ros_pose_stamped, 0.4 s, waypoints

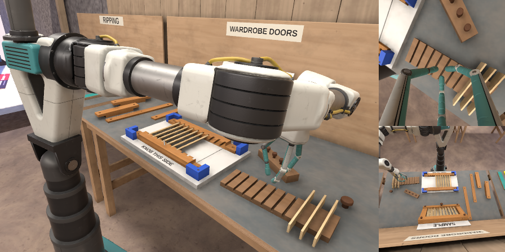R 330 -579 84, 4 18 -98, -20 -96 -19, 22, tips 0 -17 200, 15 8 200, -15 8 200. Base. Camera -351 -692 549, 77 47 -42, 53 -85 0
pose: {position: {x: 0.3301, y: -0.5786, z: 0.0843}, orientation: {x: -0.990, y: 0.103, z: -0.009, w: 0.094}}
gripper: {position: 0.0217}
thumb: {thumb_x: 0.0000, thumb_y: -0.0174, thumb_z: 0.1999}
index: {index_x: 0.0149, index_y: 0.0084, index_z: 0.1998}
middle: {middle_x: -0.0151, middle_y: 0.0084, middle_z: 0.2000}
base: {forward: 0.0000, left: 0.0000, turn_left: 0.000}

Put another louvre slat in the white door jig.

pose: {position: {x: 0.2970, y: -0.6753, z: 0.0707}, orientation: {x: -0.995, y: 0.098, z: 0.004, w: 0.002}}
thumb: {thumb_x: 0.0000, thumb_y: -0.0173, thumb_z: 0.2002}
index: {index_x: 0.0150, index_y: 0.0083, index_z: 0.1998}
middle: {middle_x: -0.0152, middle_y: 0.0083, middle_z: 0.2000}
base: {forward: -0.0001, left: -0.0001, turn_left: 0.000}
